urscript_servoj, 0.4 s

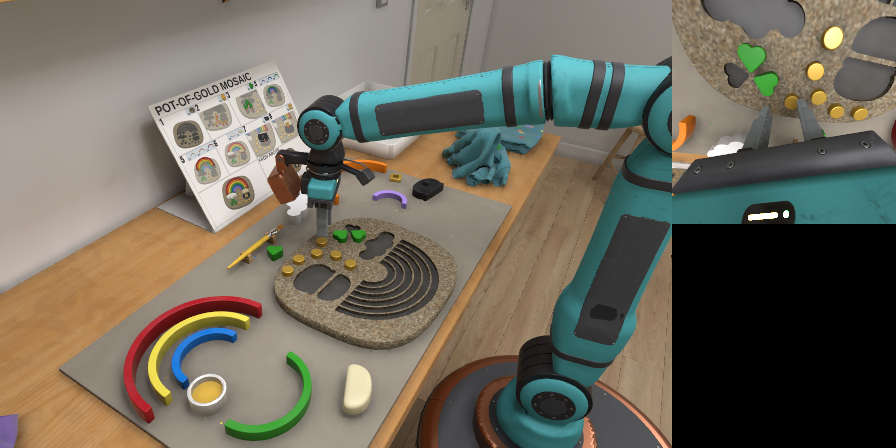R joints -29 -7 114 0 73 -11, 511 248 72, -1 0 -100, -64 77 1, 36. Camera -124 783 645, 61 -55 -57, -65 -76 2
servoj([-0.4996, -0.1174, 1.9877, 0.0070, 1.2725, -0.1950])
rq_move(171)

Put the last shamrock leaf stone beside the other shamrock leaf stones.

servoj([-0.5643, -0.0361, 1.9035, 0.0047, 1.2652, 0.4220])
rq_move(158)
